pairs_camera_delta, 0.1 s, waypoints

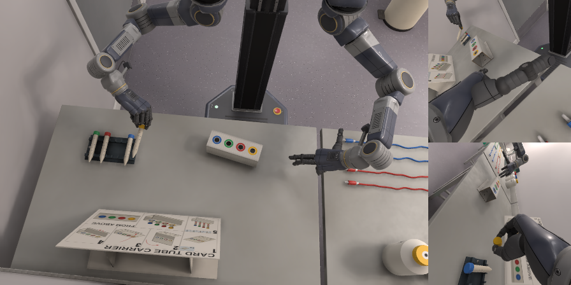R -251 -60 1161, -2 79 61, 93 24 -27, 7, tips 15 31 124, 15 63 125, 7 45 63, -10 42 56, -22 41 51. L 375 79 1172, 6 41 91, 95 26 -18, 64, tips 123 -19 41, 21 -42 64, 4 -153 102, -16 -136 102, -17 -40 55. Base. Camera 1156, 1 -40 -92

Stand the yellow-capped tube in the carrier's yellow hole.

R: position x=+85 y=-3 z=-31 rotation rx=+11.3 ry=+13.3 rz=+4.2 grip=-7 thumb thumb_x=+1 thumb_y=+14 thumb_z=-4 index index_x=+2 index_y=-14 index_z=-4 middle middle_x=+0 middle_y=+0 middle_z=+0 ring ring_x=-1 ring_y=+1 ring_z=+0 little little_x=+0 little_y=+0 little_z=+0 | L: position x=+0 y=+0 z=+0 rotation rx=+0.1 ry=-0.5 rz=+0.1 grip=-1 thumb thumb_x=+0 thumb_y=+0 thumb_z=+0 index index_x=+0 index_y=+0 index_z=+0 middle middle_x=-1 middle_y=+0 middle_z=+0 ring ring_x=+0 ring_y=+0 ring_z=+0 little little_x=+0 little_y=+0 little_z=+0 | base forward=+0 left=+1 turn_left=+0.0
